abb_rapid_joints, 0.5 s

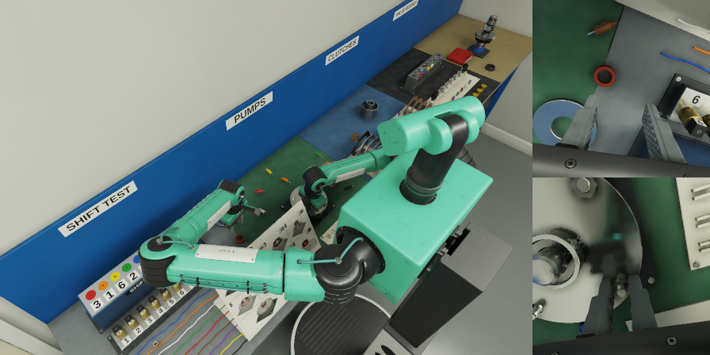R joints 36 32 -69 115 -136 96 166, 414 -98 74, 0 0 -100, -100 9 0, 16. L joints 88 42 -114 108 -100 67 -99, 527 200 160, 0 1 -100, -22 98 1, 45. Torso joints 837. Base. Camera -68 572 1273, 48 -42 -77, -69 -73 -2
T_ROB_R: MoveAbsJ [35.6,31.7,-69.2,114.6,-135.6,96.4,166.5], vmax, fine, tool0;
T_ROB_R: g_MoveTo 16.2;
T_ROB_L: MoveAbsJ [88.0,42.3,-113.6,108.1,-100.1,67.1,-99.2], vmax, fine, tool0;
T_ROB_L: g_MoveTo 45.4;
Set_torso [836.8];
Set_base [0.0,0.0,0.0];

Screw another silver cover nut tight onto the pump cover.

T_ROB_R: MoveAbsJ [35.8,31.6,-69.5,114.7,-135.9,96.5,166.3], vmax, fine, tool0;
T_ROB_R: g_MoveTo 27.2;
Set_base [0.1,-0.2,0.0];
